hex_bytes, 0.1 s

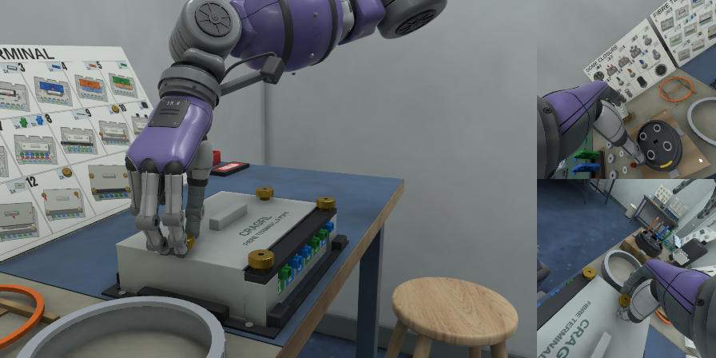R -88 174 445, 0 100 1, -30 1 -95, 28, tips 15 25 124, 24 67 125, 6 68 125, -10 40 66. L -212 -10 151, 0 100 0, 91 0 -42, 96, tips 15 12 123, 21 -106 124, 4 -106 125, -13 -107 122. Base. Camera 245, 0 25 97, 100 1 0

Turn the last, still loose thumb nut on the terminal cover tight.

8008008007FB7FD5C7D1A8008008008008008008007F47FC800800800800800800800800800000800800800800800800800800800800800800800800800
